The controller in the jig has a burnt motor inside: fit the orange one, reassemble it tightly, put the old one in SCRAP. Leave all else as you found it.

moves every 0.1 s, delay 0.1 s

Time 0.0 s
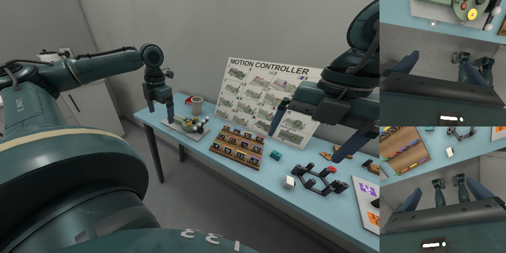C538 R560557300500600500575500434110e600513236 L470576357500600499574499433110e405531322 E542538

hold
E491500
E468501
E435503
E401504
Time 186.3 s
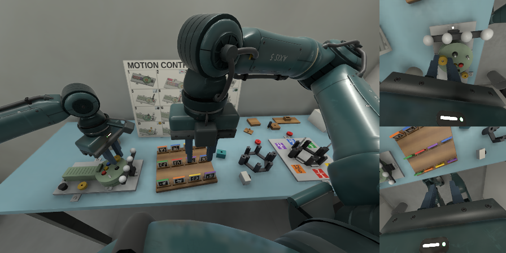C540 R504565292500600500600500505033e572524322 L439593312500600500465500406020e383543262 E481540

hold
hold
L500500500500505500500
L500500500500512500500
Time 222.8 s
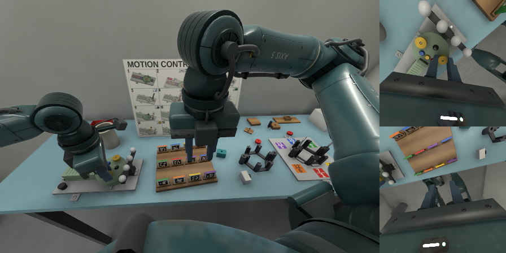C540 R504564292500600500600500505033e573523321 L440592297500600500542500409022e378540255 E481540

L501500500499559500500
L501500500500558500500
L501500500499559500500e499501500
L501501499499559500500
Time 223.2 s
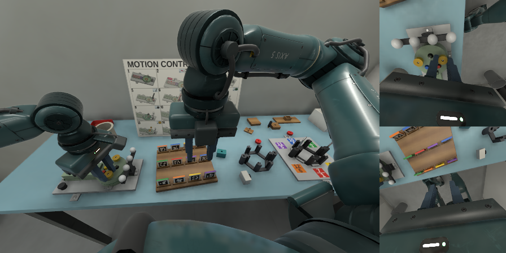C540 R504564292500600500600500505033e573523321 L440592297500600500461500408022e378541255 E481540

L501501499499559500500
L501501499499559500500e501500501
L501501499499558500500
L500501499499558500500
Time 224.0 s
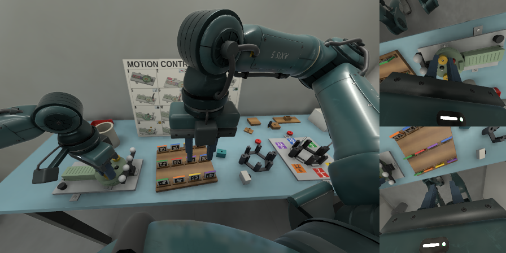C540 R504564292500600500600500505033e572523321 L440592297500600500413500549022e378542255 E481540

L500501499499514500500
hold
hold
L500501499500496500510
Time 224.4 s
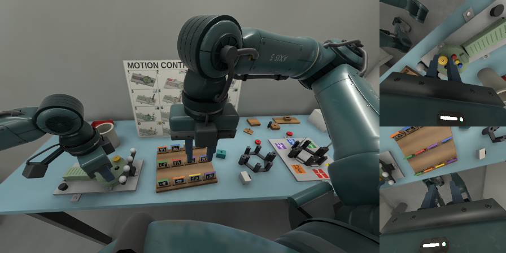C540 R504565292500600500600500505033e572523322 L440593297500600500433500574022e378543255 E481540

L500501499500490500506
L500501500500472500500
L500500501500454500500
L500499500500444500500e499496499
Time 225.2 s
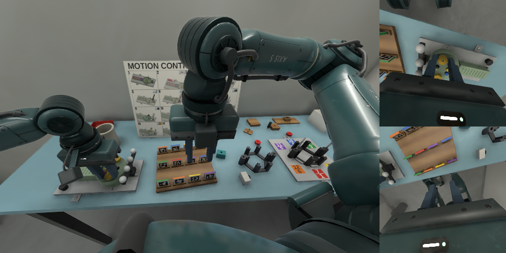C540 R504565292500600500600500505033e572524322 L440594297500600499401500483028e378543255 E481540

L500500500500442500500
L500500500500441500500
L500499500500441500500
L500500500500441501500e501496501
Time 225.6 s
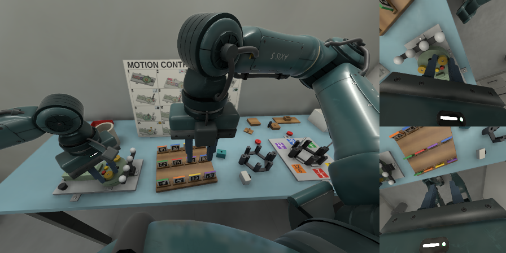C540 R504564292500600500600500505033e573523321 L440593297500600499446499416028e377541255 E481540

L500500500500442501500
L500500500500441500500
L500500500500441500500
L500500500500442500500e500497500
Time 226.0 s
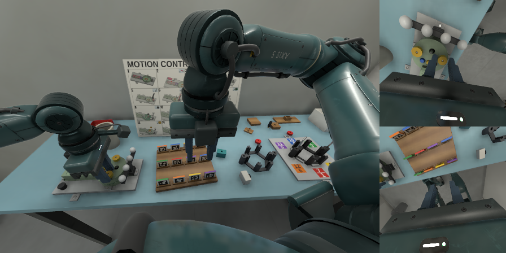C540 R504564292500600500600500505033e573523321 L440592297500600499527499404028e377540255 E481540

L500500500500441500500
L500500500500442500500
L500501500500441500500
L500500500500442500500e501495500
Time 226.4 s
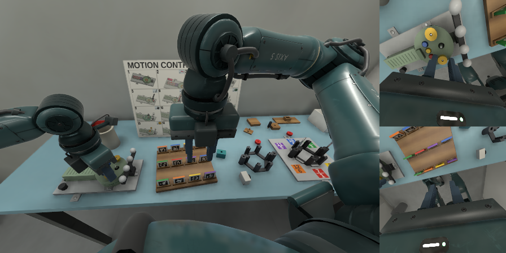C540 R504565292500600500600500505033e573523321 L440593297500600499590499456028e377540255 E481540

L500500500500442500500
L500499500500442500500
L500499500500441500500
L500500500500441501500
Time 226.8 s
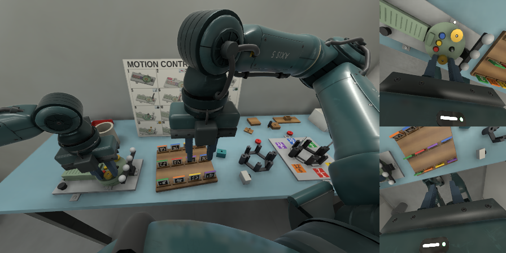C540 R504564292500600500600500505033e573523321 L440592297500600499593500537028e377538255 E481540

L500500500500442501500
L500500500500442500500e499496499
Re499501501 L500500500501446500500
L500500500500465500500
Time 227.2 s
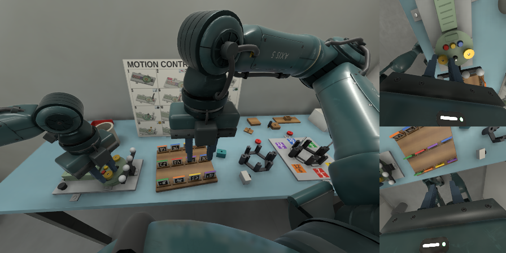C540 R504564292500600500600500505033e573523321 L440593297500600499534501594028e378538255 E481540

L500501500500485500500
hold
L500500500
L500500500500501500485
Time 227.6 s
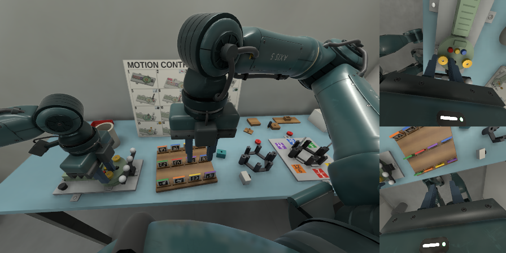C540 R504564292500600500600500505033e572523322 L440593297500600499503501600028e377538255 E481540

hold
hold
hold
L500500500500504500500
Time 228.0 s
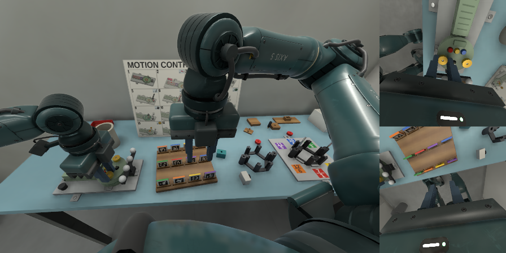C540 R504564292500600500600500505033e572523322 L440593297500600499504501600022e377538255 E481540

L500500500500522500500
L500500500500542500500
L500500500500553500500e499499499
L500500500500555500500
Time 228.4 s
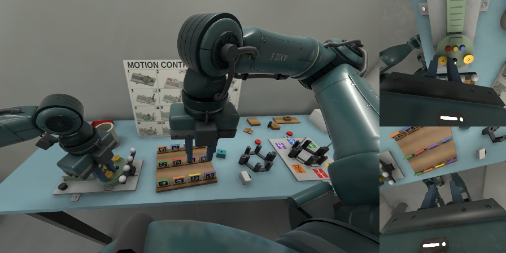C540 R504564292500600500600500505033e572523322 L440593297500600500533500594022e377539255 E481540

L500500500500555500500
L500500500500555500500
L500500500499556500500
L500500500499556500500e501499501
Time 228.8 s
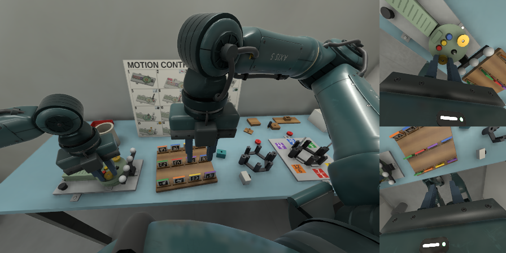C540 R504564292500600500600500505033e572523322 L440593297500600500590500543022e377539255 E481540

L500500500500555500500
L500500500500555500500
L500500500500556500500
L500500500500556500500
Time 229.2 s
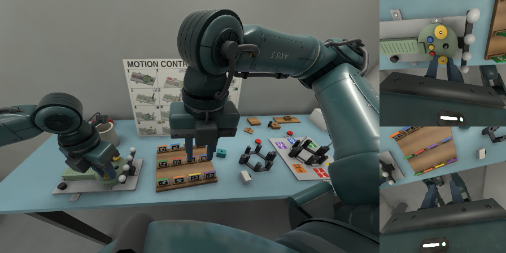C540 R504564292500600500600500505033e572523321 L440592297500600499594500466022e377539255 E481540

L500500500500555500500e500499500
L500500500500555500500
L500500500500556500500
L500500500499556500500
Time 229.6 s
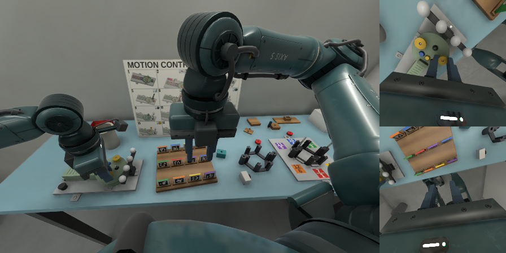C540 R504564292500600500600500505033e572523322 L440593297500600500541500409022e377540255 E481540

L500500500499555500500
L500500500499556500500e501499501
L500500500499555500500
L500499500500552500500
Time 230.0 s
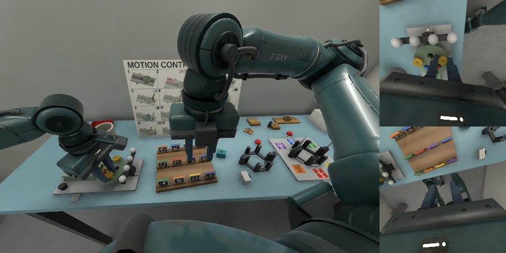C540 R504564292500600500600500505033e572523322 L440593297500600500464500407022e377541255 E481540

L500499500500534500500
L500499500500513500500
hold
hold
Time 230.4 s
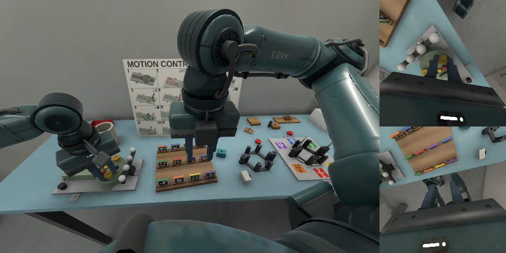C540 R504564292500600500600500505033e572523321 L440592297500600500424500435022e377541255 E481540

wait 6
L500498500500503500500
L500499500500515500500
L500499500500525500500
L500499500500520500500
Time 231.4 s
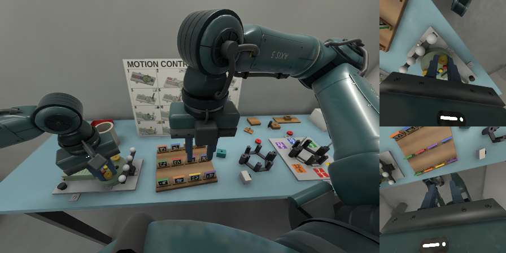C540 R504564292500600500600500505033e572523321 L440592297500600500416500446022e377541255 E481540

L500499500500509500500
hold
hold
hold
L500499500500502500500
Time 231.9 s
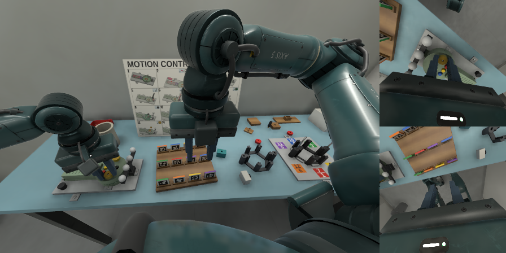C540 R504564292500600500600500505033e572523321 L440592297500600500409500458022e377542255 E481540

L500499500500514500500e500497500
L500499500500525500500
L500499500500520500500
L500499500500509500500
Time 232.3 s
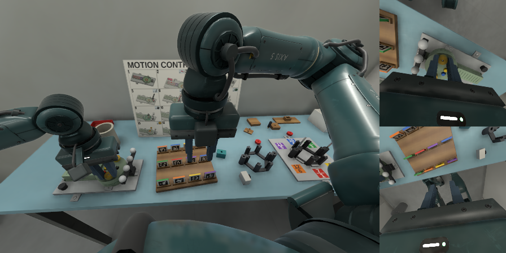C540 R504564292500600500600500505033e572523322 L440593297500600500402500479022e377542255 E481540

hold
hold
hold
L500499500500502500500
L500499500500514500500
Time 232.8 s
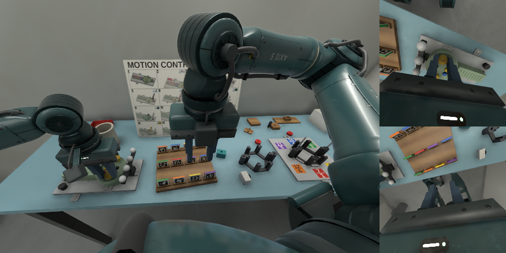C540 R504564292500600500600500505033e572523322 L440593297500600500401500483022e377542255 E481540

L500499500500526500500
L500499500500521500500
L500499500500509500500
hold
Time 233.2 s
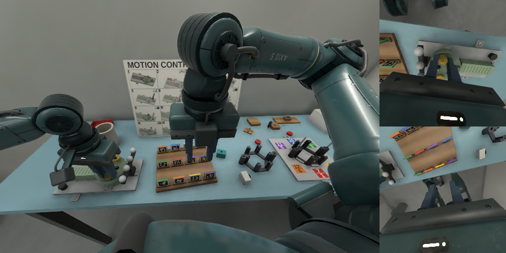C540 R504564292500600500600500505033e572523322 L440593297500600500400500507022e377542255 E481540

hold
hold
L500499500500504500500
L500499500500520500500
L500499500500538500500e500498500
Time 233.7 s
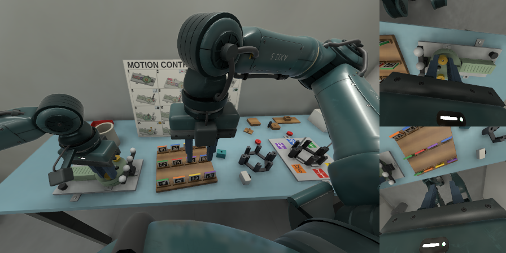C540 R504564292500600500600500505033e572523322 L440593297500600500401500512022e377543255 E481540

L500499500500544500500
L500499500500541500500
L500499500499534500500
L500499500500525500500
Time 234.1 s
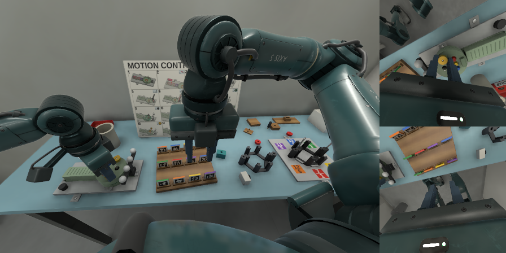C540 R504565292500600500600500505033e572524322 L440593297500600500423500564022e377543255 E481540

L500499500500514500500
L500499500500505500500
hold
hold
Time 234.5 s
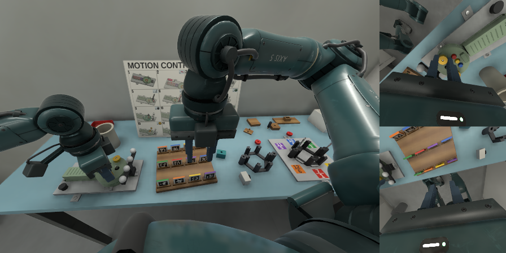C540 R504565292500600500600500505033e572524322 L440593297500600499436501577020e378543255 E481540

L500500500500500500510
L500500500500500500508
hold
L500500500
L500500500500489500500
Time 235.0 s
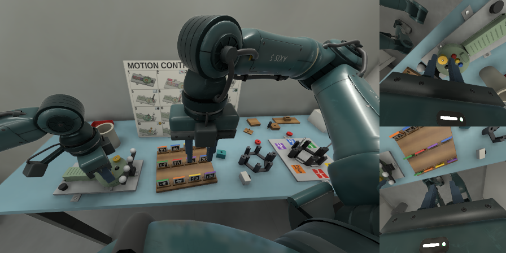C540 R504565292500600500600500505033e572524322 L440593297500600499436501577028e378543255 E481540

L500500500500468500500e500496499
L500500500500451500500
L500499500500446500500
L500500500500446500500
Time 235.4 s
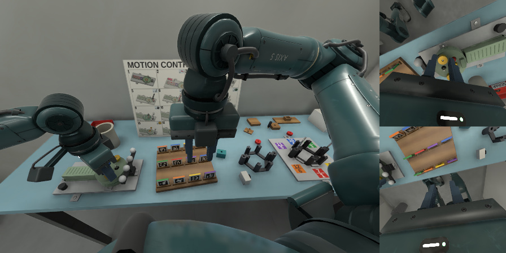C540 R504564292500600500600500505033e572523322 L440593297500600499411501546028e378542255 E481540

L500500500500445500500
L500500500500445501500e499498500
L500500500500445501500
L500501500500446500500
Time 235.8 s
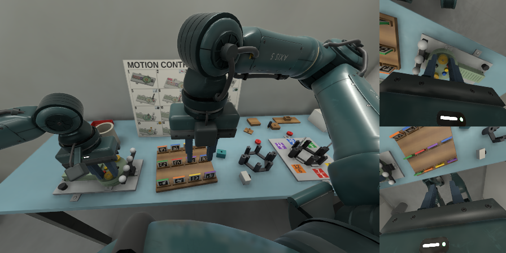C540 R504565292500600500600500505033e572524322 L440593297500600499405500470028e378542255 E481540

Re500501499 L500501500500445500500e500497499
L500499500500445500500
L501499500500445500500
L500499500500445500500
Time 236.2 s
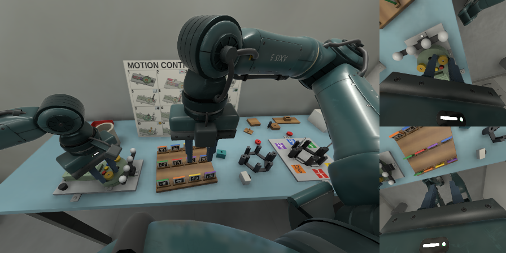C540 R504565292500600500600500505033e573523322 L440593297500600499453499412028e378541255 E481540

L500500500500446500500e499497499
L500500500500445500500
L500500500500445501500
L500501500500457500500
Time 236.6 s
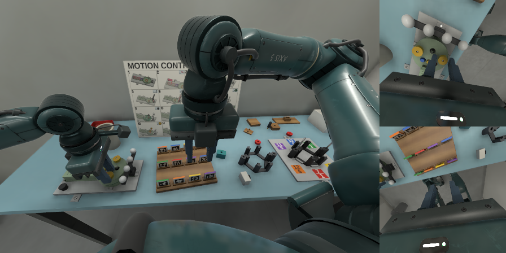C540 R504565292500600500600500505033e573523322 L440593298500600500530499405028e377541255 E481540

L500500500500478500500
hold
hold
hold
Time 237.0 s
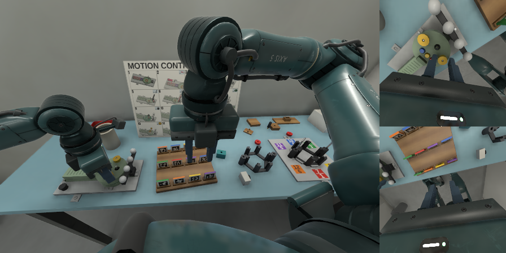C540 R504565292500600500600500505033e573523322 L440593297500600499564499423028e378541255 E481540

hold
hold
L500501500
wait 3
L500500500500500500484
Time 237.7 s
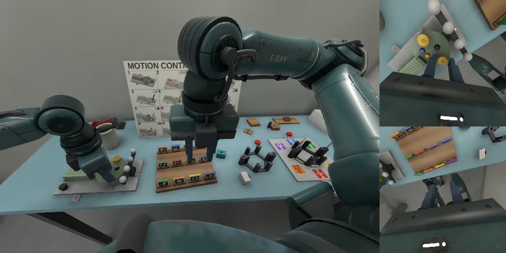C540 R504565292500600500600500505033e573523322 L440594297500600499564499423028e378541255 E481540

hold
hold
hold
L500500500500506500500
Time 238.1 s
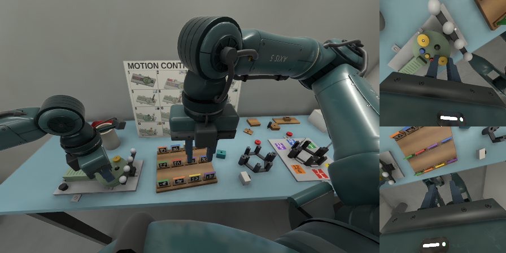C540 R504565292500600500600500505033e573523322 L440594297500600499564499423020e378541255 E481540

L500500500500517500500
L500501500500520500500
L499501500500513500500
hold
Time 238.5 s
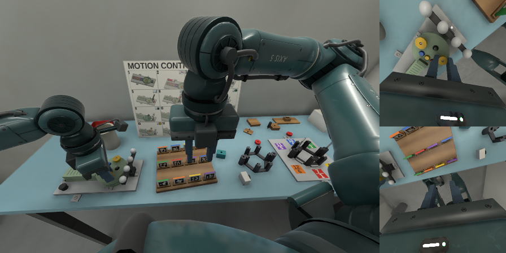C540 R504565292500600500600500505033e573523322 L440594297500600499551499414020e378542255 E481540

hold
L500501500500504500500
L500501500500509500500e499497499
L500501500500528500500
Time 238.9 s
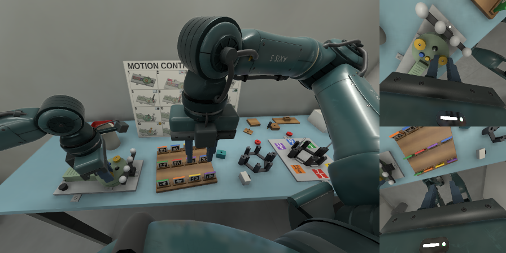C540 R504565292500600500600500505033e573523322 L440594297500600499547499412020e377542255 E481540

L500501500500548500500
L500501500500558500500
L500500500500560500500
Re500500499 L500500500500553500500e500499500
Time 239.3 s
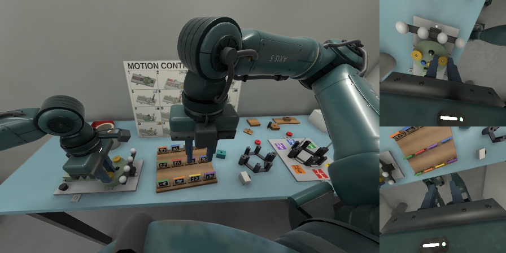C540 R504565292500600500600500505033e573523322 L440594297500600499495499400022e377542255 E481540

L500500501500543500500
L500500501500533500500
L500500501500527500500
L501500500500517500500
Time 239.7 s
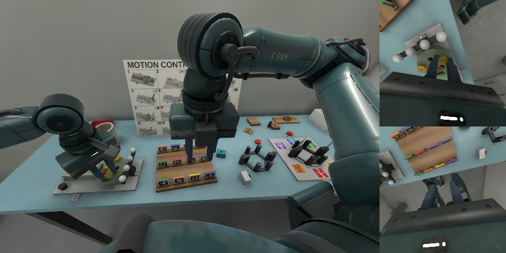C540 R504564292500600500600500505033e573523321 L440593297500600499438499422022e378541255 E481540

L501500500
hold
hold
L501500500500501500510
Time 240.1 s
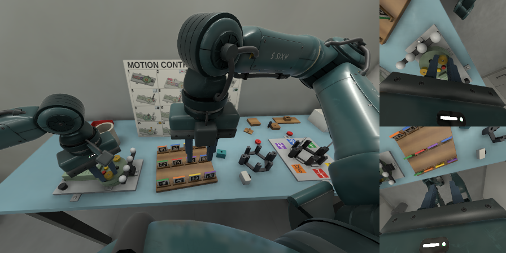C540 R504564292500600500600500505033e573523321 L440593297500600499427499431022e378542255 E481540

L501500500500501500506
hold
hold
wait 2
L499490500
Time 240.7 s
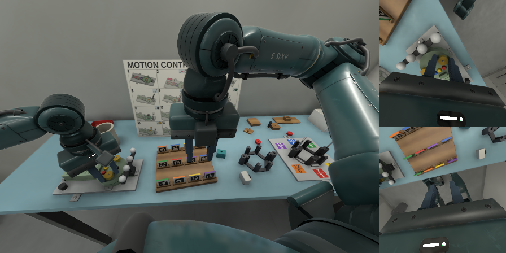C540 R504564292500600500600500505033e573523321 L440593297500600499427499432028e378542255 E481540

L498481500500497500500
L492477499500484500500
L484480498500470500500
L477488498500457500500e489492481
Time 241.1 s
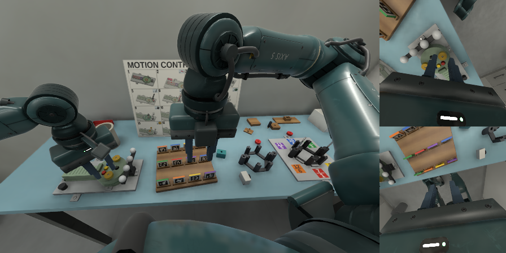C540 R504564292500600500600500505033e573523321 L438587297500600499433499426028e377539254 E481540

Re499504501 L473496497500450500500e487494479
L472502497500447500500e488497476
L472504497500447500500
L472504497500446500500
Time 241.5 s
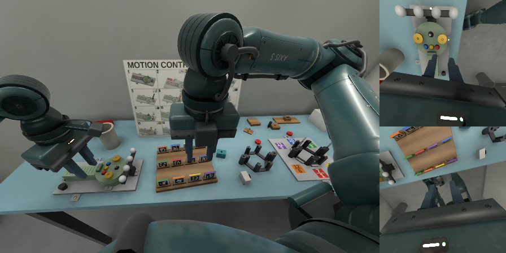C540 R504564292500600500600500505033e572524322 L428584296500600499494499400028e373536246 E481540

L471503496500445500500
L471504496500446501500
L472504497500446501500
L473505497500447500500e495501482
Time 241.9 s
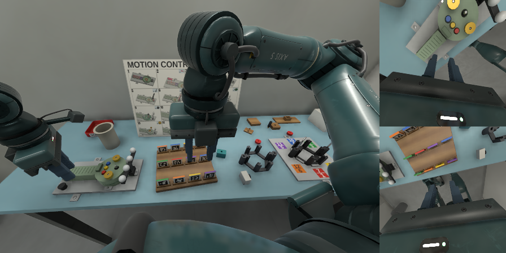C540 R504564292500600500600500505033e572523322 L416585295500600500566499425028e369538237 E481540

L473506497500449500500e495499481
L477512497500456500500
L482518498500466500500
L490518498500480500500
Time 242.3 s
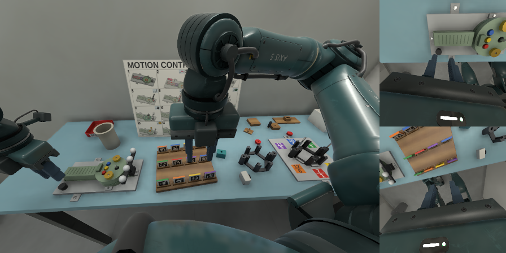C540 R504564292500600500600500505033e572524322 L405589294500600500599500486028e367539229 E481540

L496513499
L500507500
L500504501
L500502500
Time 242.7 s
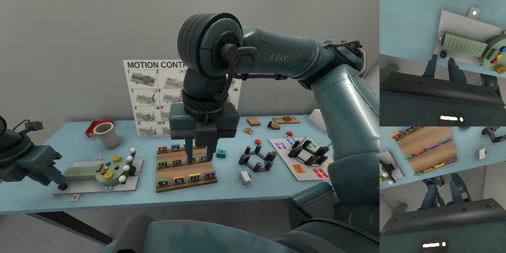C540 R504564292500600500600500505033e572524322 L403594293500600500600500504028e366541227 E481540

L500501500
hold
hold
L501508500
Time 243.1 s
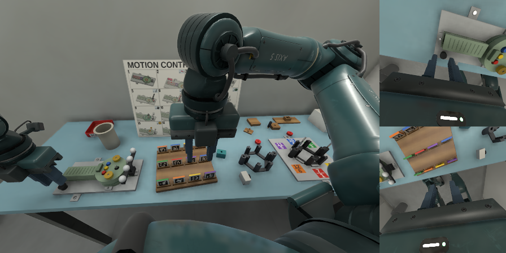C540 R504564292500600500600500505033e572524322 L403595293500600500600500504028e366541227 E481540

L502516500
L502518500
L501515500
L500509500
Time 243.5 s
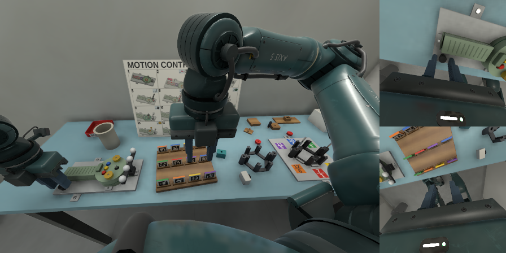C540 R504564292500600500600500505033e572524322 L403601293500600499600500504028e366543228 E481540

L500505500
hold
L500501500
hold
